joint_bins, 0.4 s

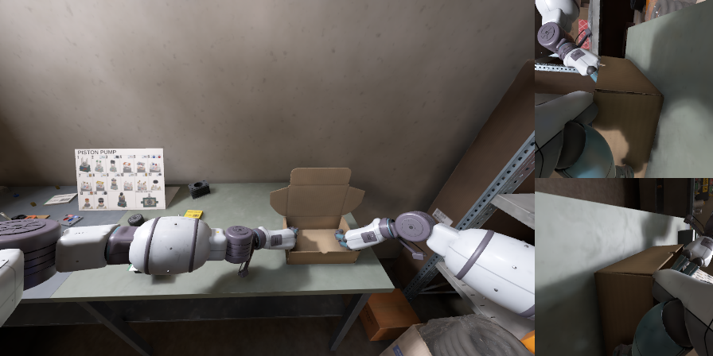R joints 54 67 -43 109 90 -41 -104, 696 -313 38, 75 5 -66, -26 94 -22, 5, tips 20 43 152, 30 73 153, 6 65 156. L joints 95 40 -101 112 -3 -24 19, 698 -71 39, 77 -19 -61, 12 98 -16, 6, tips 20 -46 151, 29 -73 153, 5 -71 157. Torso joints 463. Base. Head 0 33. Camera 214 -2 622, 84 0 -54, 0 -100 0

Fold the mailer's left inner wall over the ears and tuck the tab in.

142 106 116 136 88 121 169 0 128 128 128 128 128 128 128 128 128 129 155 129 131 127 152 125 0 128 128 128 128 128 128 128 128 128 127 128 128 128 128 128
